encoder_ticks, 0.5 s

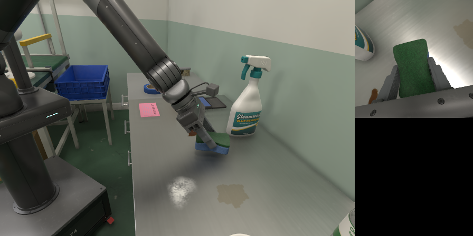R joints -28 44 -13 92 -116 -8 -59, 782 250 52, 62 22 -76, 33 -94 0, 51. Camera 900 -180 359, -42 76 -50, 86 51 5
1733,2550,1903,3093,734,1956,1373,51

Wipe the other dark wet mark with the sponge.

1940,2543,2254,3194,708,2137,1220,50
